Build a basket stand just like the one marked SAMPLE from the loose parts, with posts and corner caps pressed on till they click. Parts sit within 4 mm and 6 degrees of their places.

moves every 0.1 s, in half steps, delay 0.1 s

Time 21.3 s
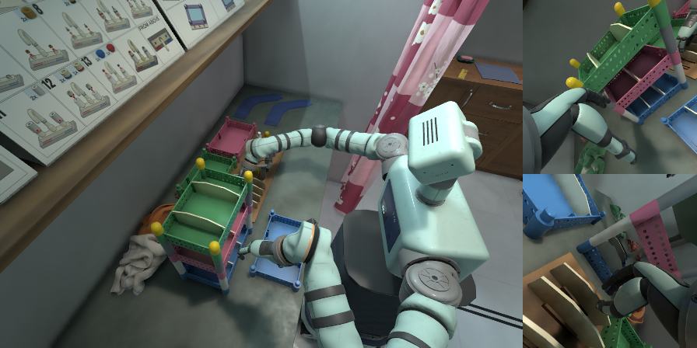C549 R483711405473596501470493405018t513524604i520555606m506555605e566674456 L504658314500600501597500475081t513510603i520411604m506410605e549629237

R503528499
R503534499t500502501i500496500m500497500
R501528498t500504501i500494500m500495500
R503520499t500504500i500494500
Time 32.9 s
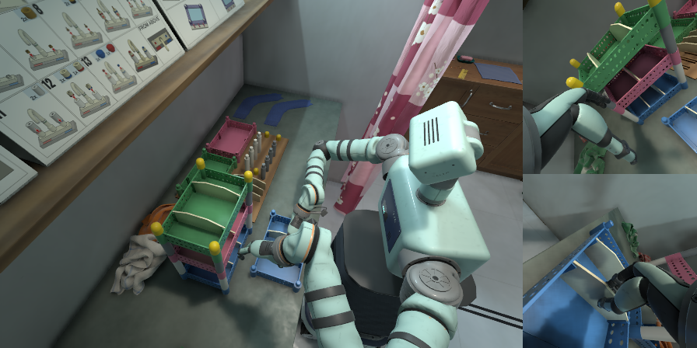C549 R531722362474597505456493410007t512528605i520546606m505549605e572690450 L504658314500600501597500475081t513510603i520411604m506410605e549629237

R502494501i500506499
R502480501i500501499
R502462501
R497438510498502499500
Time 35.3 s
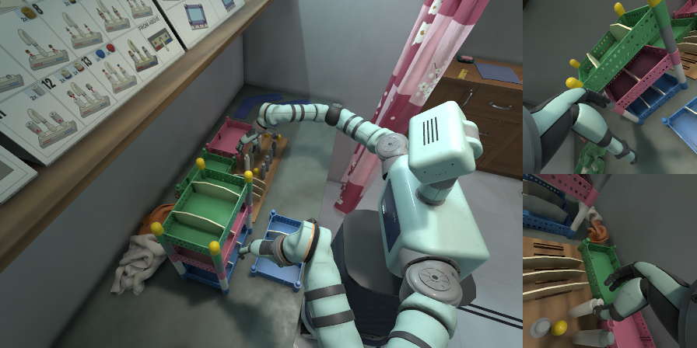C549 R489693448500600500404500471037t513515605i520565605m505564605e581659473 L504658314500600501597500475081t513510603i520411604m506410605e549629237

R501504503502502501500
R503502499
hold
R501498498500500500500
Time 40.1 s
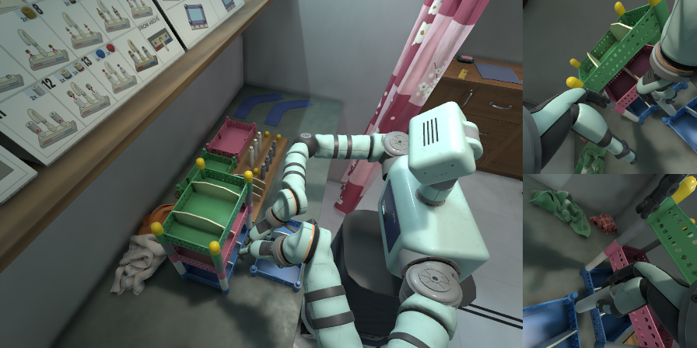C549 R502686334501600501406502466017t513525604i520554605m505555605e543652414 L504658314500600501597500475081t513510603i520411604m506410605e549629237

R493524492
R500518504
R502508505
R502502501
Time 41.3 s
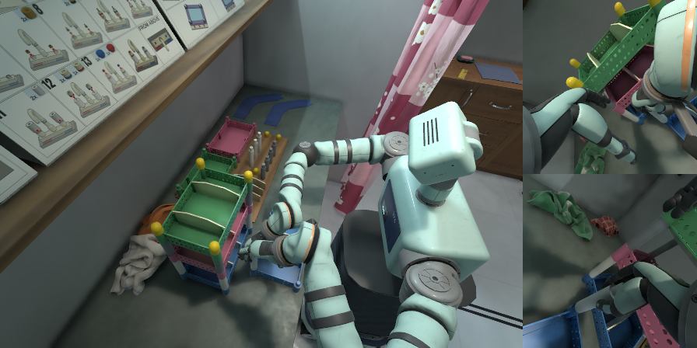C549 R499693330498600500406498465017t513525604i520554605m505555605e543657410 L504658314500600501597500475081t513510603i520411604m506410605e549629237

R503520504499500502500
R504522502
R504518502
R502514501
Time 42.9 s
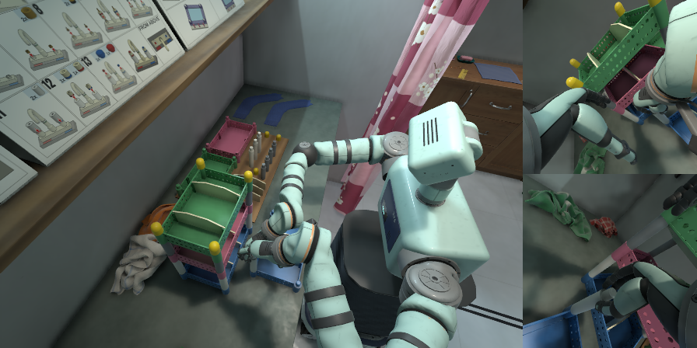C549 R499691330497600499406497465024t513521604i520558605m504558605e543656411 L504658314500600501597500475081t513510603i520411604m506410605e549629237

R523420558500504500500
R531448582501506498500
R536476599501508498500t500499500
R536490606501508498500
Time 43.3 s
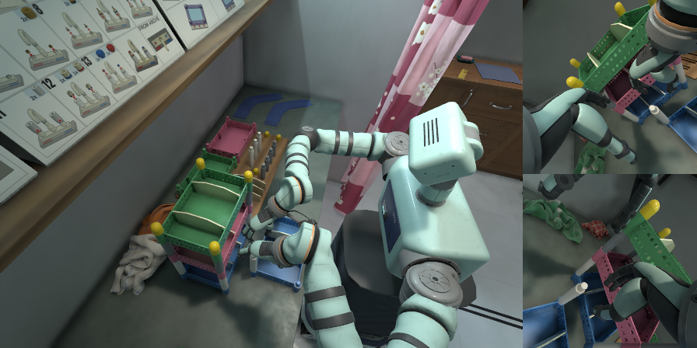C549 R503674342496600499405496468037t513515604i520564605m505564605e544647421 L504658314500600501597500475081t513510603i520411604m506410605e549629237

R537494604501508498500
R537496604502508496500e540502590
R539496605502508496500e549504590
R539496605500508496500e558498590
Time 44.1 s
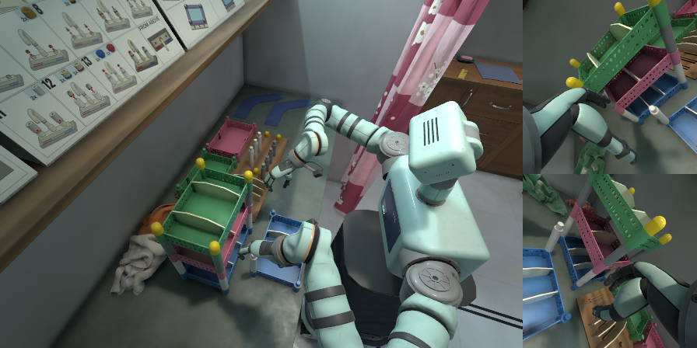C549 R519672387497600499402497479037t513514604i520565605m505564605e566645462 L504658314500600501597500475081t513510603i520411604m506410605e549629237

R537496604502508496500
R529500606501510498500
R517504609501510498500
R498510606501508498500
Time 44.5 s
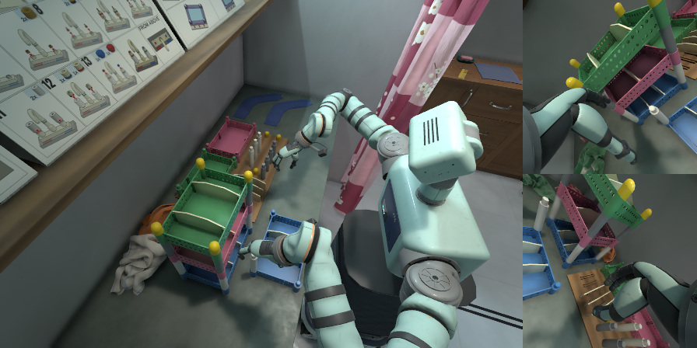C549 R526672410498600499401498486037t513514604i520565605m505564605e589642477 L504658314500600501597500475081t513510603i520411604m506410605e549629237

R477516601501508498500
R458522595501508498500e526514507
R445526586501508498500e499528502
R436530577503506499500e479538498
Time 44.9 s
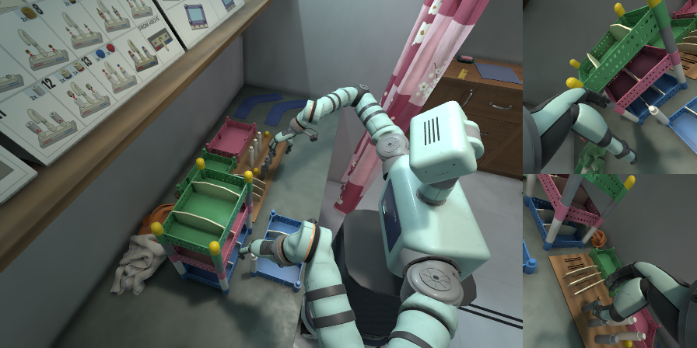C549 R522676433499600499400499491037t513514604i520565605m505564605e603641481 L504658314500600501597500475081t513510603i520411604m506410605e549629237

R430532571502506501500
R426532570502506501500
R427528568502506501500
R431530565502506501500
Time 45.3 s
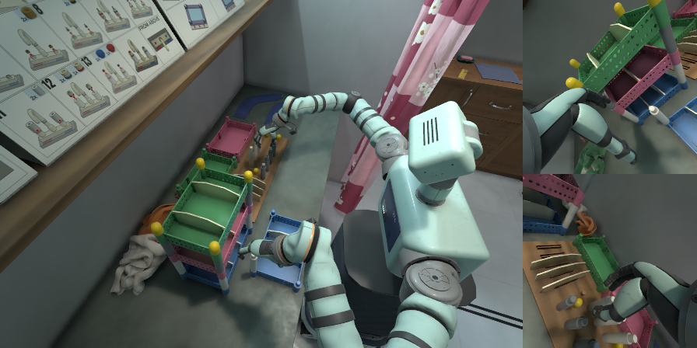C549 R506683450501600499400501496037t513514604i520565605m505564605e597649480 L504658314500600501597500475081t513510603i520411604m506410605e549629237

R440532556502506501500
R463532535
R484530512
R497520501
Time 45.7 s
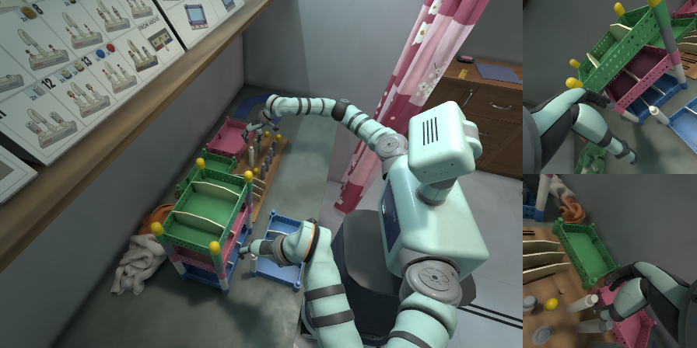C549 R494690462501600499400501499037t513514604i520565605m505564605e589656477 L504658314500600501597500475081t513510603i520411604m506410605e549629237

R502508496
R502502496
hold
hold
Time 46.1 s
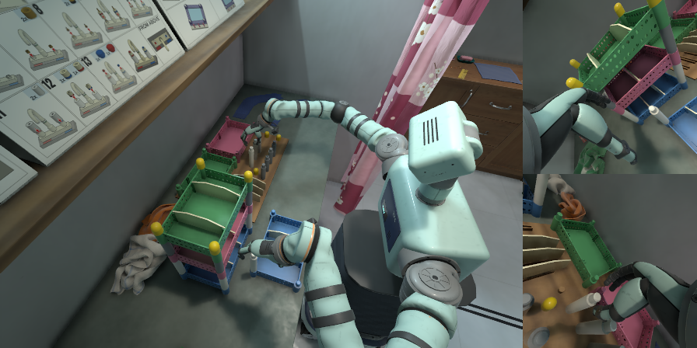C549 R493694463500600500400500499037t513514604i520565605m505564605e588658476 L504658314500600501597500475081t513510603i520411604m506410605e549629237

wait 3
R504496497
R502496496
hold
hold
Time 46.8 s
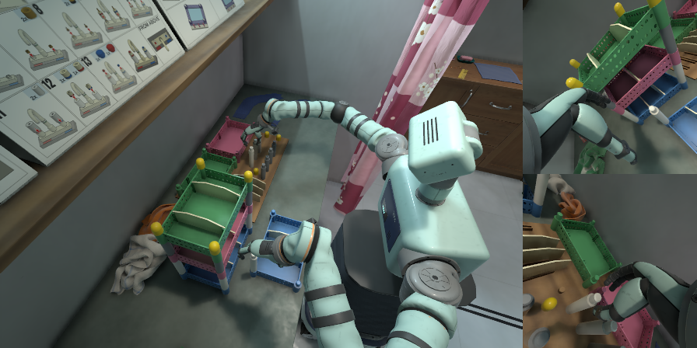C549 R493694462500600500400500499037t513514604i520565605m505564605e588658476 L504658314500600501597500475081t513510603i520411604m506410605e549629237

hold
R502512496
R500528496
R499546497499502502500
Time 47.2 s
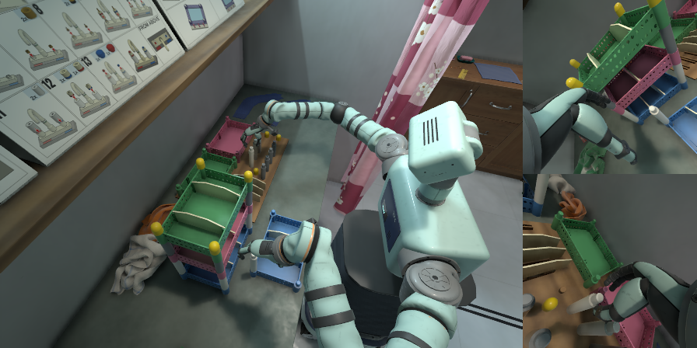C549 R493696462500600500400500499037t513514604i520565605m505564605e588658476 L504658314500600501597500475081t513510603i520411604m506410605e549629237

R500558500t500503500i500497500m500498500
R503550499t500505500i500495500m500496500
R503532499t500505500m500496500
R502514496t500505500i500495500m500496500
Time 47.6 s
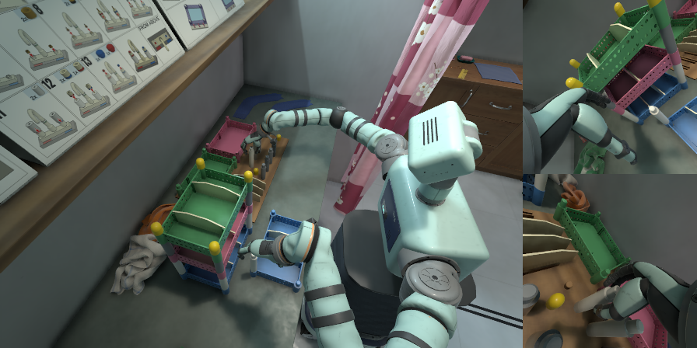C549 R492708462500600499400500500031t513517605i520561605m505562605e589664475 L504658314500600501597500475081t513510603i520411604m506410605e549629237

Rt500504500i500495500m500496500
R503498499t500504500i500495500m500496500
Rt500504500i499495500m500496500
Rt500504500i499495500m500496500
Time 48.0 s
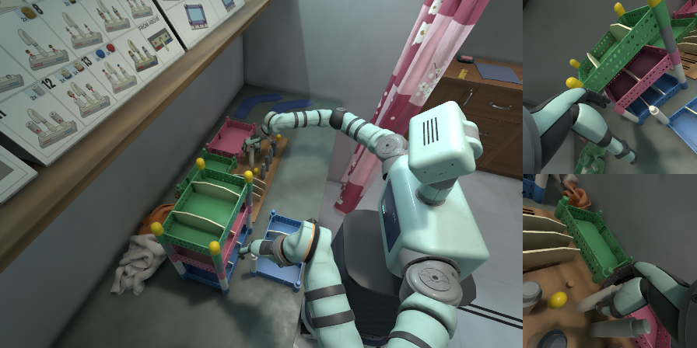C549 R492709462500600500400500500022t513522605i520556605m505557605e589665475 L504658314500600501597500475081t513510603i520411604m506410605e549629237

Rt500502500i500495500m500496500
R503492499i500499500m501500500
R503480499t500507498i500498499m500499499
R502464496t501513496i499496498m500497498
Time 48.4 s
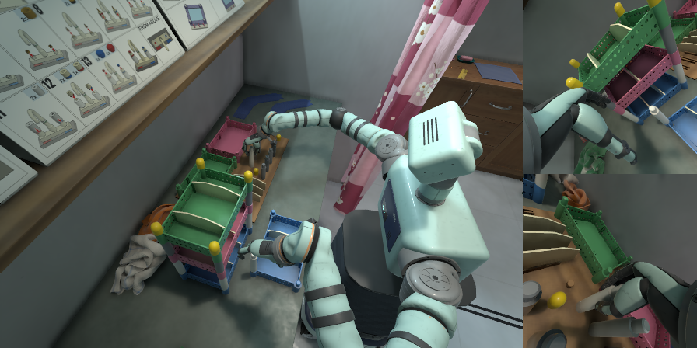C549 R493708462500600500400500500019t513522605i520553606m506555605e589665475 L504658314500600501597500475081t513510603i520411604m506410605e549629237

R505436491t501515496i499493498m499494498
R508414481t501512496
R515412460500498500500t501512497i499492498m500493498
R522426437501496498500
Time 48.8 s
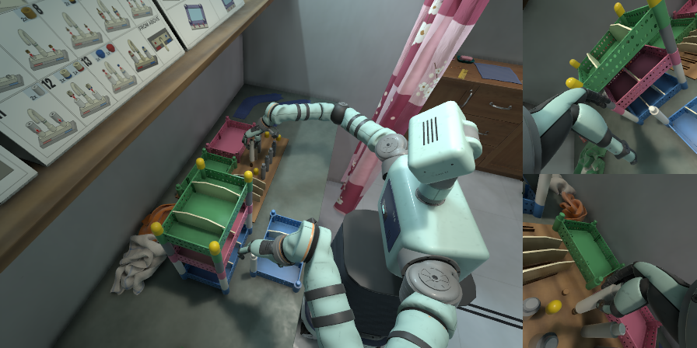C549 R493694459499600500400499500017t513525604i521553606m505555605e589659476 L504658314500600501597500475081t513510603i520411604m506410605e549629237

R528454418
R532478406500496500500
R535494401
R535500401498496499500
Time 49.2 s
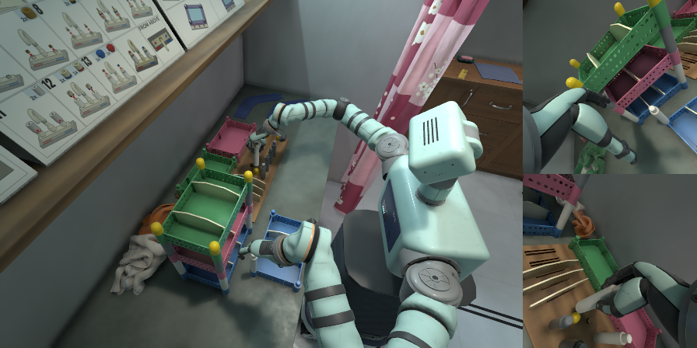C549 R499686441499600501400499497017t513524604i521552605m506555605e588654477 L504658314500600501597500475081t513510603i520411604m506410605e549629237

R535502401498496499500
R535504401498496499500t502513496m499494498
R536504399498496499500
R536504399500496500500
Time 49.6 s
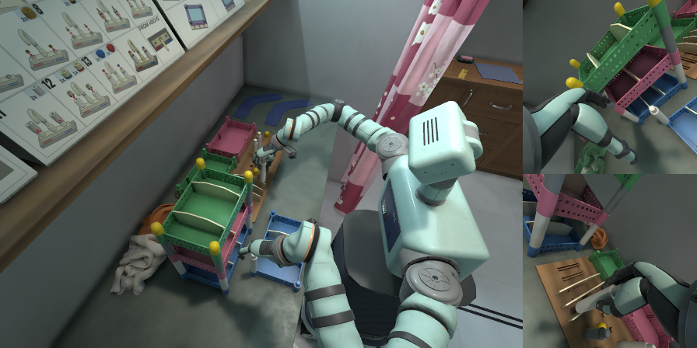C549 R507687419500600500400500495017t513524604i521552605m505555605e583654474 L504658314500600501597500475081t513510603i520411604m506410605e549629237

R535502401500496500500
R534502403499496497500
R533502409499496497500
R530502419500496500500
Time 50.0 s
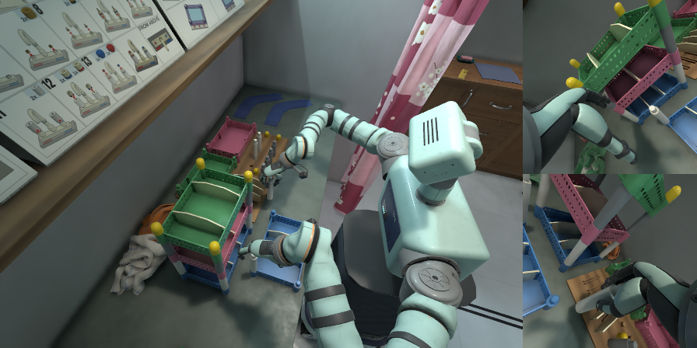C549 R514688397500600500400500492016t513525604i521553605m505555605e572655467 L504658314500600501597500475081t513510603i520411604m506410605e549629237

R520508445
R511514474
R506512492498498499500
R503506499
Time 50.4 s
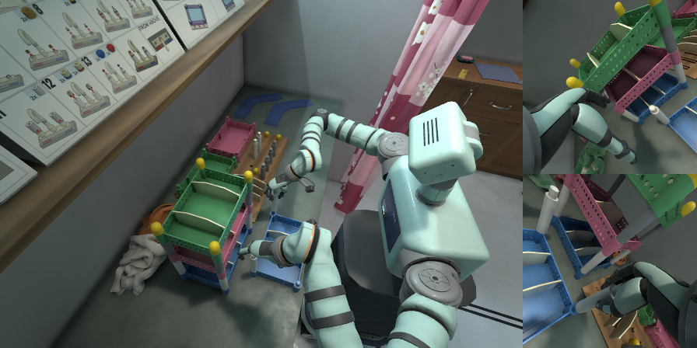C549 R518691387500600501400500491016t513525604i521553605m505555605e564657460 L504658314500600501597500475081t513510603i520411604m506410605e549629237

hold
R502498501
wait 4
R502498501
R503498504
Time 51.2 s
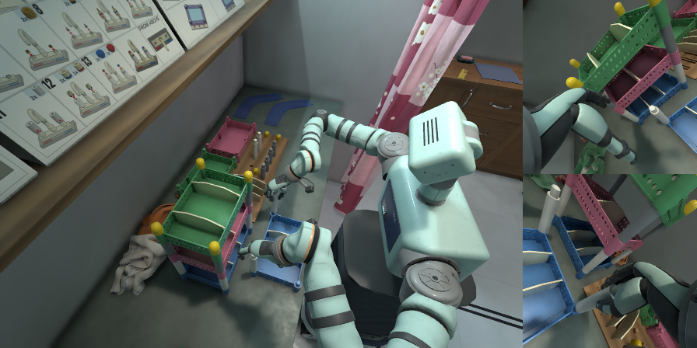C549 R518692387500600500400500490016t513525604i521553605m505555605e564658460 L504658314500600501597500475081t513510603i520411604m506410605e549629237

hold
hold
hold
R503502499501502503500
R502506501500502504500t502514495i498492497m500493497
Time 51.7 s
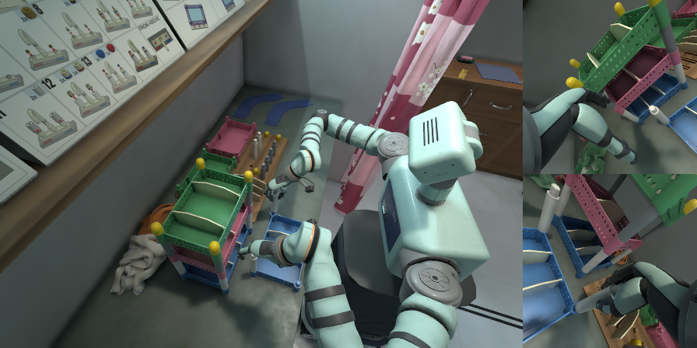C549 R518692387500600500400500490016t513525604i521553605m505555605e565658460 L504658314500600501597500475081t513510603i520411604m506410605e549629237

R502512501500500504500
R502518501500500504500
R504522500
R504520500
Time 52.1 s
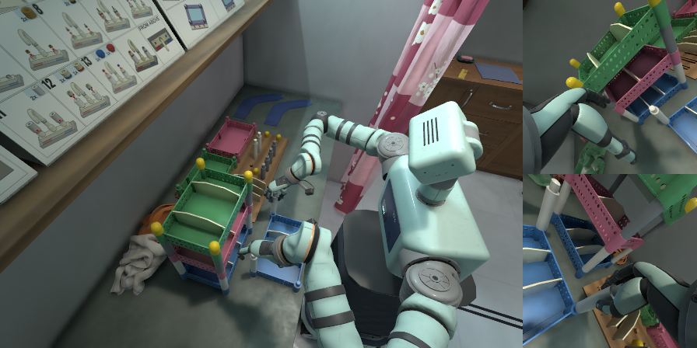C549 R517695387497600500400497491016t513524604i520552605m505554605e566661460 L504658314500600501597500475081t513510603i520411604m506410605e549629237

R502518501
R502516501
hold
R502506501
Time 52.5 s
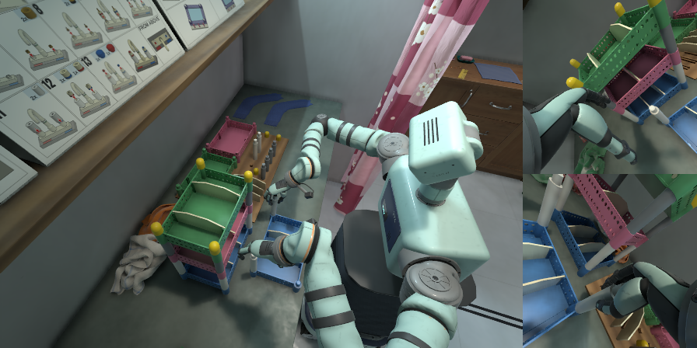C549 R518699387497600500400497491016t513524604i520552605m505554604e566664460 L504658314500600501597500475081t513510603i520411604m506410605e549629237

hold
hold
R502500501t501511498i499494499m500496499
R502494501t500504500i500498500m500499500
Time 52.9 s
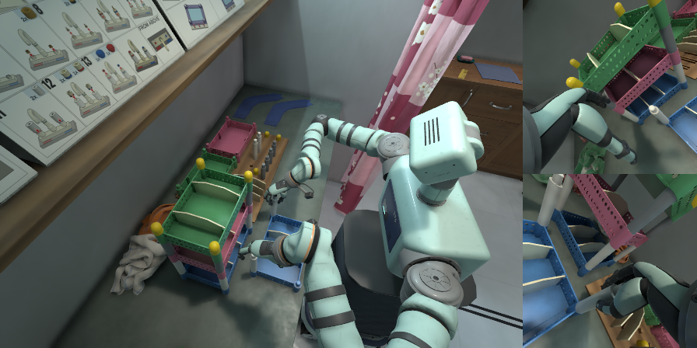C549 R517699387497600500400497491016t513524604i520552605m505554604e566664460 L504658314500600501597500475081t513510603i520411604m506410605e549629237

Rt500499500i500501500m500501500
R502494501
R504480502t500499499i500502499m500502499
R503460504t500498500i500502500m500502500
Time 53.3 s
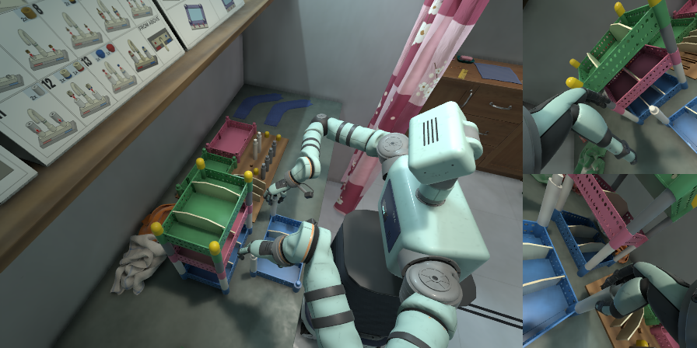C549 R517699387497600500400497491020t513522604i521554605m505555605e566663460 L504658314500600501597500475081t513510603i520411604m506410605e549629237

R500440513t500495500i500508500m500506500e501468507
R495432531500502500500t500492500i500511500m500507501
R487458563501506498500i499508500m500506501
R480490592499508497500t500496500
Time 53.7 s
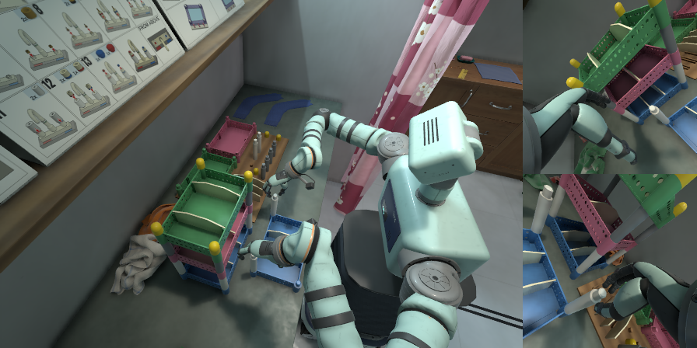C549 R517688391497600500400497492030t513518604i521561605m505560605e567656462 L504658314500600501597500475081t513510603i520411604m506410605e549629237

R477504606498510499500m500502500
R475504609500510500500
R477504606503508499500
R478504604501508498500
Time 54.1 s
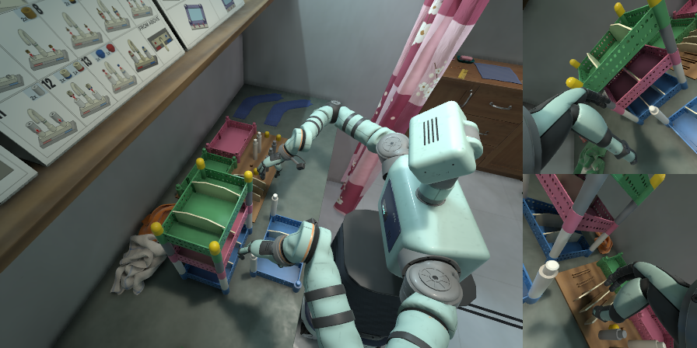C549 R511687412498600499400498498037t513514604i520564605m505564605e580654472 L504658314500600501597500475081t513510603i520411604m506410605e549629237

R477504606500510500500
R477504606502510501500
R477506606502510501500
R478504604500510500500
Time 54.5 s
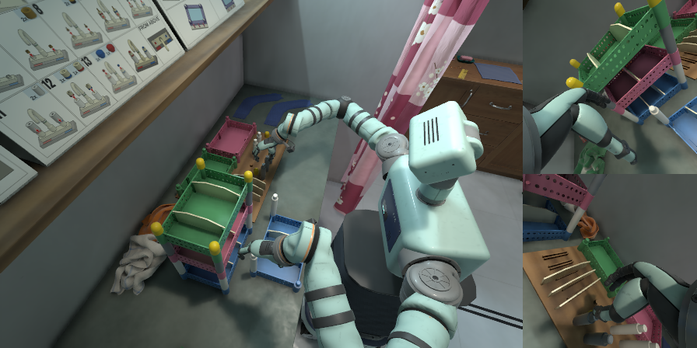C549 R506689436499600500400499505038t513514604i520564605m505564605e591652478 L504658314500600501597500475081t513510603i520411604m506410605e549629237

R478504604501510498500
R477504603501510498500
R478504600500508500500
R481504590502508501500
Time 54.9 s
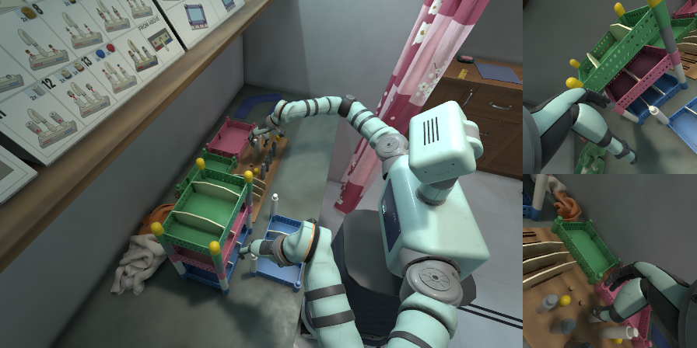C549 R500690460501600499401501512038t513514604i520565605m505564605e594652479 L504658314500600501597500475081t513510603i520411604m506410605e549629237

R486506565
R492506536502504501500
R497506514
R502506501
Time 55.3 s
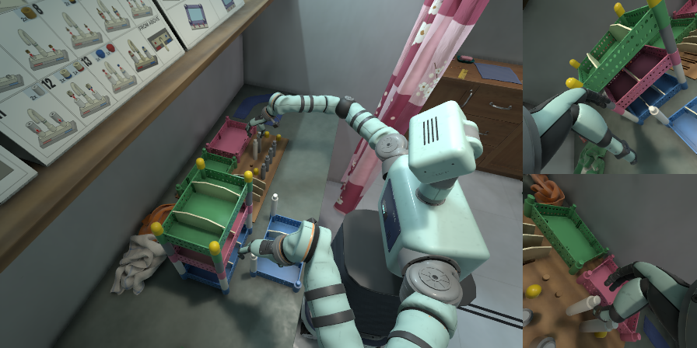C549 R497692475501600500401501516038t513514604i520564605m505564605e593653479 L504658314500600501597500475081t513510603i520411604m506410605e549629237

R502502496
hold
hold
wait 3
R502496496
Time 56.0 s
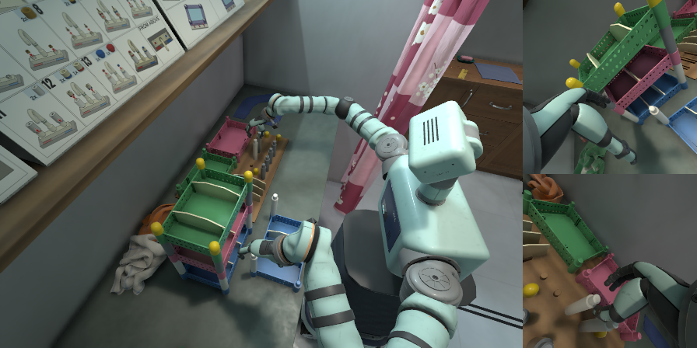C549 R497694475500600500401500517038t513514604i520564605m505564605e593654479 L504658314500600501597500475081t513510603i520411604m506410605e549629237

hold
hold
hold
R502512496
R502530496
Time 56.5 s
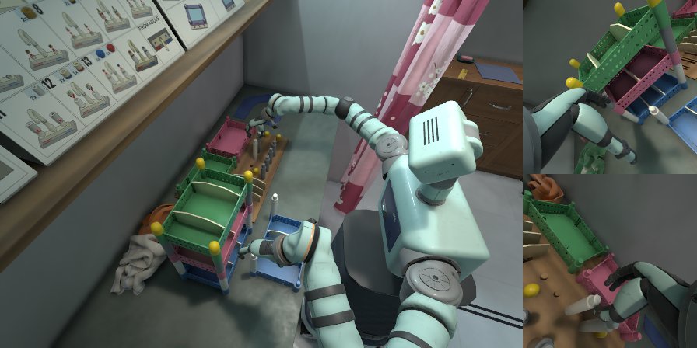C549 R497694475500600500401500517038t513514604i520565605m505564605e593654479 L504658314500600501597500475081t513510603i520411604m506410605e549629237

R504548497
R503558499t500503500i500498500m500498500
R503550499t500505500i500496500m500495500
R503534499i500496500
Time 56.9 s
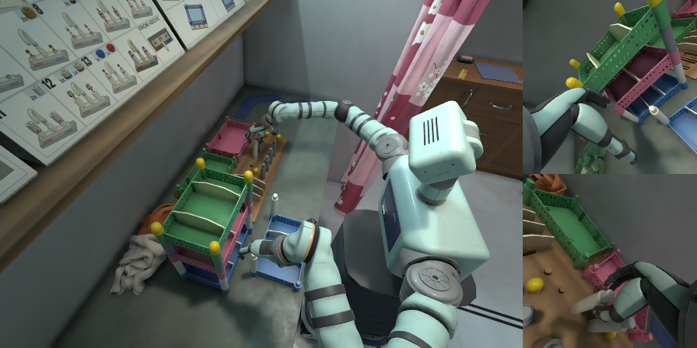C549 R497704475500600500401500517037t513514604i520564605m505564605e593659478 L504658314500600501597500475081t513510603i520411604m506410605e549629237

R503516499t500504500i500496500m500496500
Rt500503500i500496500m500496500
Rt500503500i500496500m500496500
Rt500503500i500496500m500496500
